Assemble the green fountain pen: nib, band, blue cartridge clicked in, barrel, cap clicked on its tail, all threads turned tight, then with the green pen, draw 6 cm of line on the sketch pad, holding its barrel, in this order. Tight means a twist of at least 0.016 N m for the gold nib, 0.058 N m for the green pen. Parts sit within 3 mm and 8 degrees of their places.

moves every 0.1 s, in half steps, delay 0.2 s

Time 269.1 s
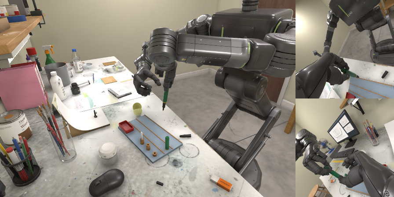C529 R504576414563522425423502436033t515523624i521571626m504571625r488571622l473573609e507568543 L515570400489597521471517406007t516464625i525442626m506442626r490457556l478458551e585535367

R520504480
R518504480
R514500486
hold
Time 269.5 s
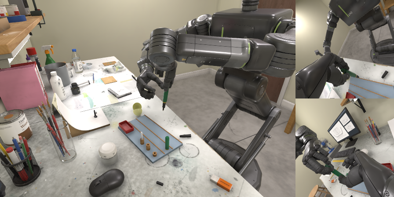C529 R507577410562521425423502437033t515523624i521571626m504571625r488571622l473573609e505566539 L515570400489597521471517406007t516464625i525442626m506442626r490457556l478458551e585535367

hold
hold
R503498501
hold
hold
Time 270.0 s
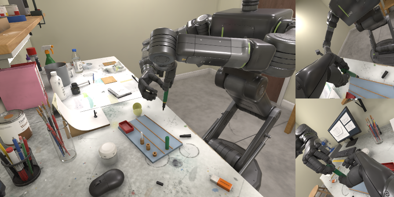C529 R508578409562522425423502437033t515523624i521571626m504571625r488571622l473573609e504565538 L515570400489597521471517406007t516464625i525442626m506442626r490457556l478458551e585535367

hold
R512500491499500498500
R520504484501500497500
R526506477500500496500
R524504478e507528478
R520504480e506524481
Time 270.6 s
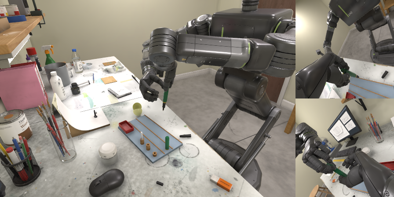C529 R510578407563521425423503437033t515523624i521571626m504571625r488571622l473573609e504567537 L515570400489597521471517406007t516464625i525442626m506442626r490457556l478458551e585535367

R515500484e504520483
Re505514490
hold
hold
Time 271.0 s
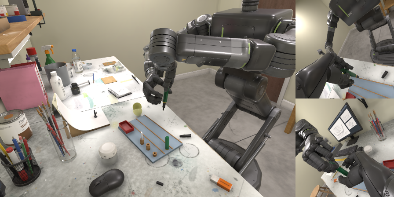C529 R513579403563520425423504437033t515523624i521571626m504571625r488571622l473573609e506571533 L515570400489597521471517406007t516464625i525442626m506442626r490457556l478458551e585535367

hold
hold
Rt500504500i500495500m500496500r500495500l500496500 Lt499489496
Ri500494500l500495500
Rt500504500m500495500r500495500l500495500
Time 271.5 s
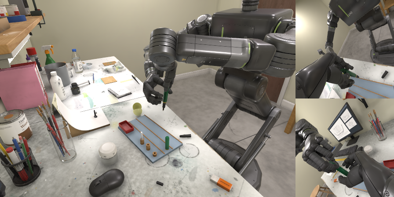C529 R513579403563520425423504437033t515523624i521571626m504571625r488571622l473573609e506572533 L515570400489597521471517406007t516464625i525442626m506442626r490457556l478458551e585535367

Rt500504500i500494500m500495500r500495500l500495500
Rt500504500i501494500m500495500r500495500l500495500
Rt500504500i501494500m500495500r500495500l500495500
Rt500504500i500494500m500495500r500495500l500495500
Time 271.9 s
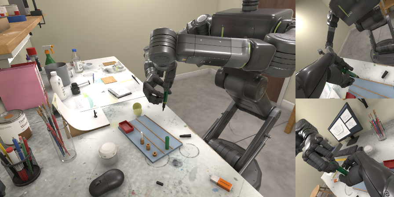C529 R513579403563520425423504437021t515528624i521563626m504564625r488564622l472567609e506572533 L515570400489597521471517406007t515464625i525442626m506442626r490457556l478458551e585535367

Rt500504500i500498500m500495500r500495500l500495500
Rt500499500m500495500r500495500l500495500
Rt500504499i500496499m500500499r500494500l500494500
Rt500508498i500494498r500499499
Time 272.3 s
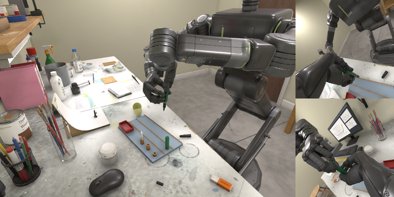C529 R513579403563520425423504437014t515530625i521559626m504560626r488559622l472560609e506572533 L515570400490597521471517406007t515464625i525442626m506442626r490457556l478458551e585535367

Rm500501499r500499499
Rt500509498m500499500r500498499l500498500
Rt500507498m500498500r500499500
Ri499495499 Lt502489497
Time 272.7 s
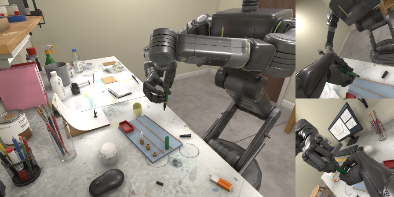C529 R513579403563520425423504437014t515530625i522558626m504560625r487558622l472555609e506572533 L515570400490597521471518406007t514464625i525442626m506442626r490457556l478458551e585535367

Rr500498499
hold
hold
Lt502488496
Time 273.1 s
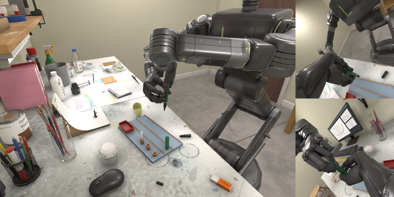C529 R513579403563520425423504437013t515530624i521558626m504559625r487558622l472554609e506572533 L515570400490597521471518406007t515464625i525442626m506442626r490457556l478458551e585535367

Rt500512497i500493498m500498499
Rt501515496i500492497m500497499 Lt502487496m500505498
Li497509497
Rt501515496i499491497
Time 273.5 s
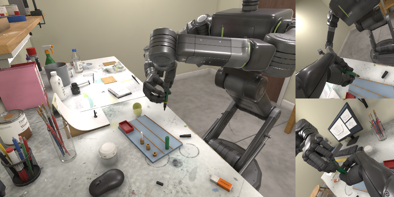C529 R513579403563520425423504437013t515531624i521558626m504559625r487557622l472554609e506572533 L515570400490597521471518406007t515464625i525442626m506442626r490457556l478458551e585535367

Rr501498499
hold
R503498501501502497500
hold
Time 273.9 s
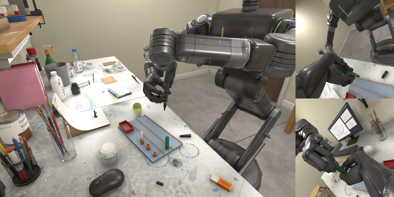C529 R513579403563520425423504437012t515531624i521558626m504559625r487558622l472554609e506572533 L515570400490597521471517406007t515464625i524442626m506442626r490457556l478458551e585535367

R504498499500500500500
R504498499
Rt501517494i499489496m500495498
Rt501521493i499488495
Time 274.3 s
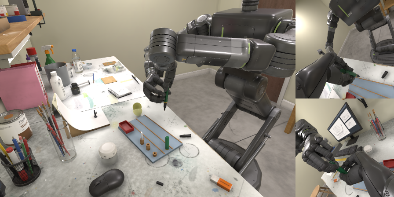C529 R513579403563520425423505437012t515531625i521558626m504559625r488558622l472554609e507573533 L515570400490597521471517406007t515464625i524442626m506442626r490457556l478458551e585535367

Ri499487495
Rm501495498
hold
hold
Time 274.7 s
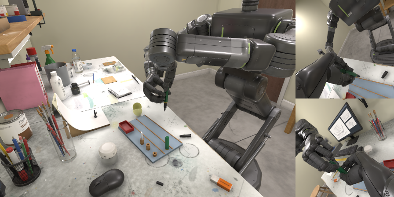C529 R514579403563520425423504437011t515532624i521558626m504559625r488558622l472554609e506573533 L515570400490597521471517406007t514464625i524442626m506442626r490457556l478458551e585535367

Lt503491498i499506498m500503499
Lt501497499i500502499m500501499
Lt500501500i500499500m500499500
Lt500501500i499498500m500499500
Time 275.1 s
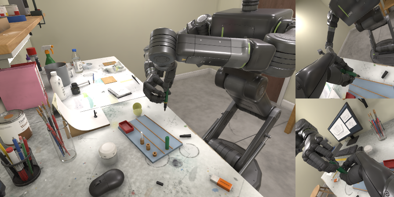C529 R514579403563520425423504437011t515532624i521558626m505559625r488558622l472554609e506573533 L515570400490597521471517406008t514465625i524442626m506442626r490457556l478458551e585535367

Lt500502500i499498500m500498500
Lt500502500i500498500m500497500
Lt501506500i500494500m500494500r500501502l500501501
Lt501508499i500491499m500491499r500501504l500501503
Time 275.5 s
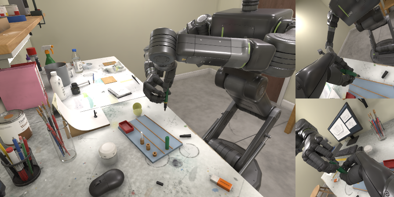C529 R514579403563520425423504437011t515532624i521558626m505558625r488558622l472554609e506573533 L515570400489597521471517406012t514467625i524439626m506440626r490457556l478458551e585535367

Li500494499m500494499l501502506
Li500497500r500501506l500501504
Ll500500502
Lr500500503l500500502
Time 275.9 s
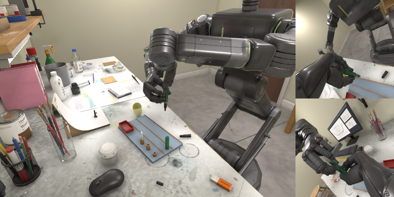C529 R513579403563520425423504437011t515532624i521558626m505558625r488558622l472554609e506573533 L515570400489597521471517406027t514474624i524432625m506432625r490458560l478460555e585535367

Lr500500502
Lr500500502
Rt502521493i500488496m500494498 Ll501500502
Lr500500502
hold
Ll500501501
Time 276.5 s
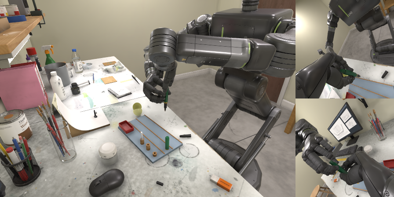C529 R513579403563520425423504437011t515532624i521558626m505558625r488558622l472554609e506573533 L515570400489597521471517406028t514475624i524432625m506432625r490459565l478460558e585535367

hold
hold
L504498499
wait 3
L503480497
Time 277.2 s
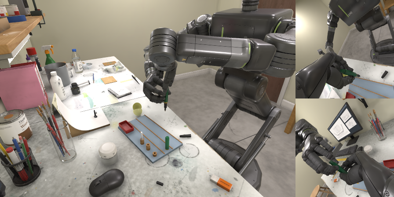C529 R513579403563520425423504437011t516532624i522558626m504558625r488557622l472554609e506573533 L515570400489597521471517406028t514475624i524432625m506432625r490459566l478461559e585535367

L502464495
L503450492
L503454492500496500500
L498458488500484496500
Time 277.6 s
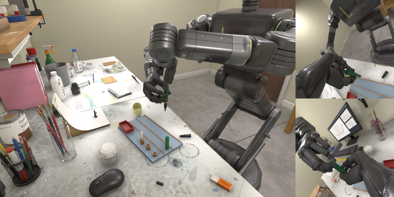C529 R513579403563520425423504437011t516532624i522558626m504558625r488557622l472554609e506573533 L515566399489597521471517406028t514475624i524432625m506432625r490459566l478461559e585534367

R501498502 L492464486501468491500t501498500i500502500m500502500
R495500515 L488474485501452487500m500501500r500500499
R485500529500498500500 L486482486501442485500t501493499i499504499m500503499r500500498l501499498e529488474
R479500540 L484488487502436482500t500501500i500501500m500501500r500501500l501500500e532488473
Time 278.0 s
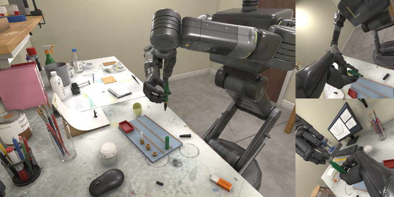C529 R513579403563520425423504437011t516532624i522558626m504558625r488557622l472554609e506573533 L514559397490597520484519403027t515474624i524432626m506432625r490459566l478461559e585530367

R470500545499500503500 L484490487502436482500t500497500i500502500m500502500r500501500e535486474
R470500550499500503500 L484492487502436482500t500502501i500498501m500499501r500500501l500500501
R470502556499498503500m500494497 L484492485502436482500i500499500
R465500565499496503500 L487506482501430485500
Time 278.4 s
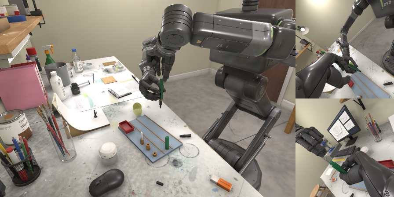C529 R508580411563520425423504437011t516532624i522558626m504558625r488557622l472554609e504565539 L511557394494598518526519405022t515472624i524435625m506434625r490460566l479461559e591528362

R456502576499496503500 L492526478499426485500t500501500e548486469
R450502583497496503500 L502558471495426487500e558490465
R449502586497496503500 L512582470492430490500e556494468
R448502584498496505500 L520598467489434493500e556492472
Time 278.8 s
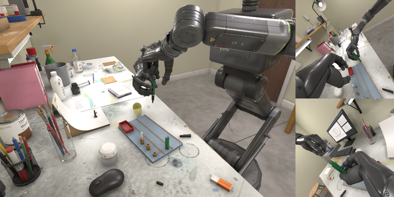C529 R500581424564521426424502435011t516532625i522557626m504558625r488557621l472554609e511573548 L508560390497599516567514427024t515473624i524434625m506433625r490460566l479461559e599526357

R446504584 L520602467489436493500e540486483
R448504584499496503500 L520602467489436493500e525478493
R447506586499496503500 L518604470489436493500e505476502
R449502586497496503500 L515596473490444495500e493474509
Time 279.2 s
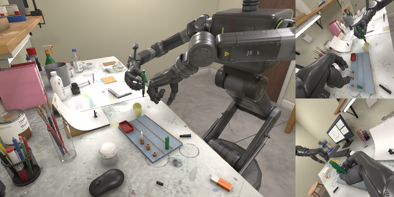C529 R490582440565522427425500434011t516532625i522557626m504558625r488557621l472554609e517575557 L511579384498600507592505462025t515473624i524434625m506433625r490460566l479461559e609524352

R450504583 L513590478490454497500
R464500558499498503500 L510576486495470498500
L506564493
R500498504 L505540496
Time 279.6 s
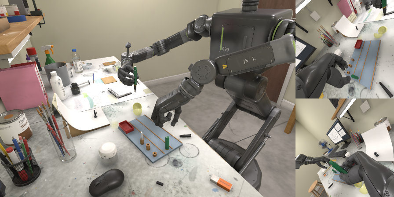C529 R480583456566522428427498432011t516532625i522557626m504558625r488557621l472554609e520574562 L514598379500600500600500496025t515473624i524434625m506433625r490460566l479461559e608520353

L503518497
hold
hold
hold
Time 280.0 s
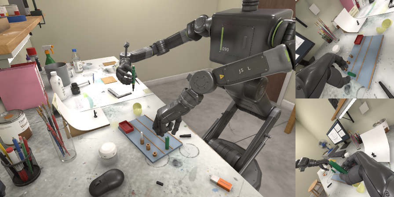C529 R478583458566522428427497432011t516532625i522557626m504558625r488557621l472554609e521574562 L514605378500600500600500499025t515473624i524434625m506433625r490460566l479461559e606524353

hold
hold
L504510499
L504522499
L503532497
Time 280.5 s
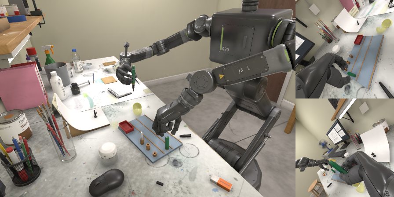C529 R478583458566522428427497432011t516532625i522557626m504558625r488557621l472554609e521574562 L514605378500600500600500499025t515473624i524434625m506433625r490460566l479461559e606524353

L501530497e489512504
L501526497
L502518499498500501500
Rt501521493m500494497r500499500 L503514501
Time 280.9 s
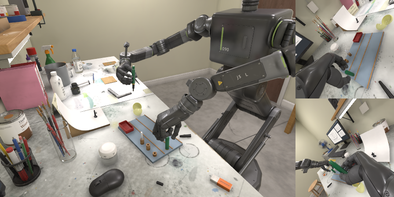C529 R478583458566522428427497432011t516532625i522557626m504558625r488557621l472554609e521574562 L514611378500600500600500499025t515473624i524434625m506433625r490460566l479461559e605527353

L502510499
hold
hold
hold
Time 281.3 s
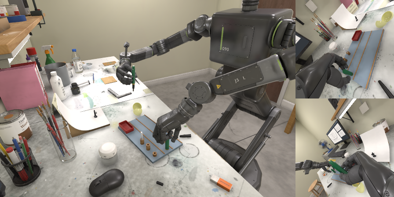C529 R478583458566522428427497432011t516532625i522557626m504558625r488557622l472554609e521574562 L514614378500600500600500499025t515473624i524434625m506433625r490460566l479461559e604528354

L503498501t500497500i500503500m500503500
Lt500495500i500505500m500505500
Li500505500m500506500
Lt500496500i500505500m500506500
Lt500496500i500505500m500506500
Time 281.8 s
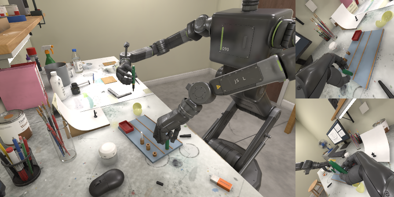C529 R478583458566522428427497432011t516532625i522557626m504558625r488557622l472554609e521574562 L514614378500600500600500499018t515470624i524437625m506437626r490460566l479461559e604529354

Lt500496500i500505500m500506500
Lt500496500i500505500m500506500
Lt500501500i500506500m500501500
Lt500495498i499502499m500502498r500500499
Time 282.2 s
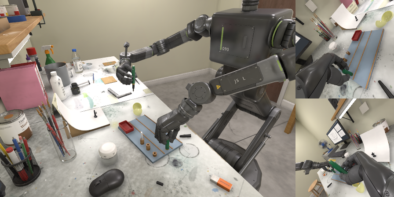C529 R478583458566522428427497432011t516532625i522557626m504558625r488557622l472554609e521574562 L514614378500600500600500499009t515467625i524442626m506443626r490460566l479461559e604529354

Lt500492498m500503498r500500497l500500498
Lt501493498
Lt500493499i500502499r500500497l500500497
Lt500494499i500503499r500500497
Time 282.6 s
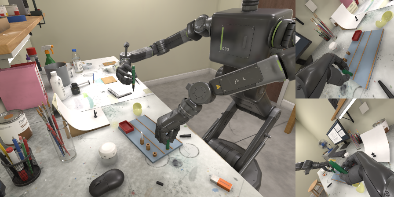C529 R478583458566522428427497432011t516532625i522557626m504558625r488557622l472554609e521574562 L514614378500600500600500499008t515466624i523443626m507444626r490460564l479461558e604529354

Ll500499498
Lr500499498
hold
hold
Lt501491497i499504499m499506498l501500499
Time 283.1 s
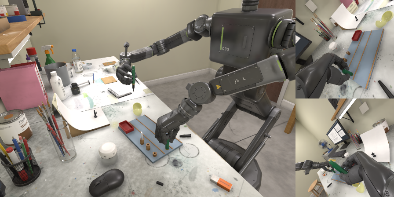C529 R478583458566522428427497432011t516532625i522557626m504558625r488557622l472554609e521574562 L514614378500600500600500499007t515466625i524443625m507443626r490459561l478460555e604529354

Li499505499r499499498l500499498
Lt501490497r499500497
Lm500506497r500499497l500499498
Lt500490497l500499498
Lr500499498
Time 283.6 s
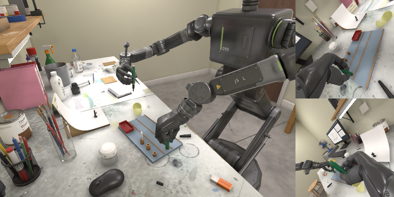C529 R478583458566522428427497432011t516532625i522557626m504558625r488557622l472554609e521574562 L514614378500600500600500499006t516465624i524444626m506444626r490458558l478459553e604529354

Li499505498
L502492499t500489497l500500499
L502480499r500499499
R513498484t500521492 L502452499
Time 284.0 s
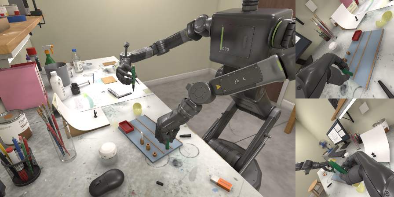C529 R478583458566522428427497432011t516532625i522557626m504558625r488557622l472554609e521574562 L514614378500600500600500499006t516465625i524444626m506444626r490457556l478458552e604529354

R529500457 L504420499
R545502432e492512479 L503394501e520440501
R551502421e488514473 L504384505e520436503
R552502418e486514469 L505384513503500501500e521442505
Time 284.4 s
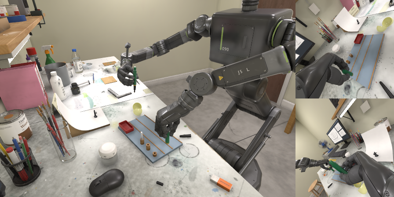C529 R481583453566522428427497432011t515532624i522557626m504558625r488557622l472554609e520574561 L514604378500600500600500499006t516465625i524444625m507444626r490457556l478458551e606524353

R552504418e487516464 L508388527505500502500e525450503
R552502418498500501500e485516461 L509392540508500505500e523454504
R553502420 L511394551511500507500e522456507
R553504420 L513398557514500508500
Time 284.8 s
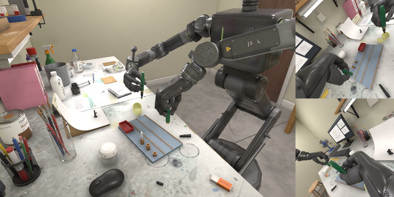C529 R491584438566522428427497432011t515532624i522557626m504558625r488557622l472554609e518577556 L515582381498600501600502499006t516465625i524444625m507444626r490457556l478458551e610513354

R551502421 L514398561512500508500
R551504421 L512404560512500508500
R551502421 L510414556511500507500e511468511
R552504418 L508442544510500505500e506474511
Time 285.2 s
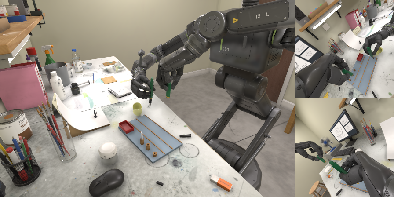C529 R501585422566521428427496431011t515532624i522557626m504558625r488557622l472554609e515580547 L516563392493599509600507500006t516465625i524444625m507444626r490457556l478458551e615506355

R551504419 L504478528e502486506
R542504435 L501508515
R523500466 L500524506
L501520504
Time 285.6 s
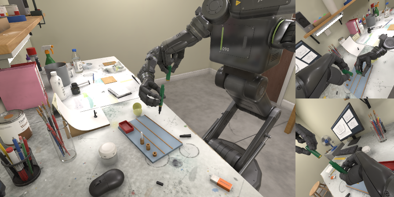C529 R510587407567521428427496431011t515532624i522557626m504558625r488557622l472554609e511580536 L517554400490599514600510500006t516465625i524444625m507444626r490457556l478458551e616500357

L501510502
hold
hold
hold
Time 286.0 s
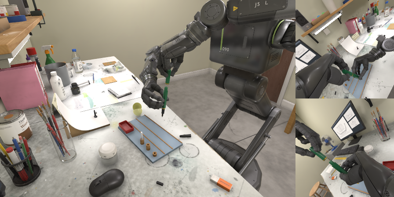C529 R512587405566521428427496432011t515532624i522557626m504558625r488557622l472554609e509578533 L517558400490599514600510500006t516465625i524444625m507444626r490457556l478458551e615502357

hold
L503498501
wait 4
R500500500
hold
hold
hold
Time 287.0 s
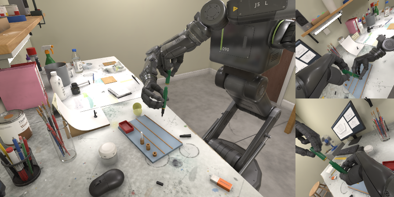C529 R512587405566521428427496432011t515532624i522557626m504558625r488557622l472554609e509578533 L517558400490599514600510500006t516465625i524444625m507444626r490457556l478458551e615502357

L500502500498500501500
L496508501496500500500
L496512501
L496510501
L499504503498500501500
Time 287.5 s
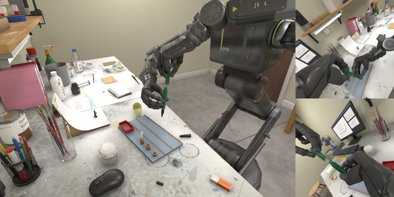C529 R512587404566521428427496432011t515532624i522557626m504558625r488557622l472554609e510579533 L516558400490599513600510500006t516465625i524444625m507444626r490457556l478458551e614502357

R503496501 L501500502
hold
hold
hold
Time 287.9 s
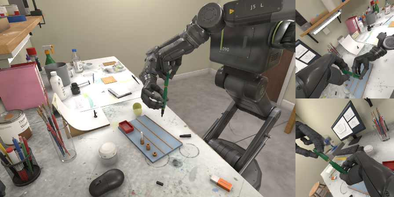C529 R512587404566521428427496432011t515532624i522557626m504558625r488557622l472554609e510579533 L516560400490599512600510500006t516465625i524444625m507444626r490457556l478458551e613502357

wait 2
L503500501
Ri498487495m501493496 L503502503
L503504503
L501504504
L501504502
L501504502
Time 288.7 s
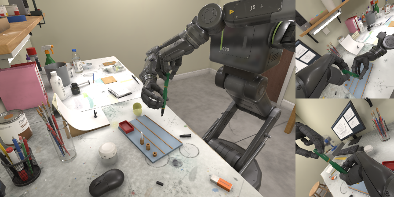C529 R512587405566521428427496432011t515532624i521557626m504558624r488557622l472554609e509578533 L516561401490599511600510500006t516465625i524444625m507444626r490457556l478458551e613502357

L503504501
L503504501
hold
Ri500488496m500494498 L502500499
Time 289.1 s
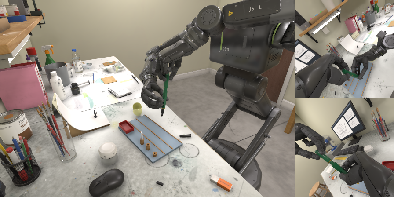C529 R512587405566521428427496432011t515532624i520557626m505557624r488557622l472554609e509578533 L515562401490599511600510500006t516465625i524444625m507444626r490457556l478458551e613502357

hold
hold
hold
L501502502
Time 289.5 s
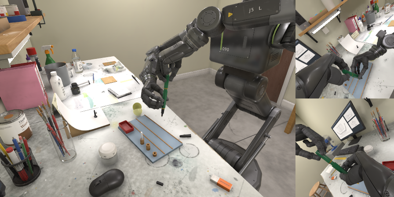C529 R512587405566521428427496432011t515532624i521557626m504558625r488557622l472554609e509578533 L516562401490599511600510500006t516465625i524444625m506444626r490457556l478458551e612503357

L501506502
L501508504
L501508502
L501506502
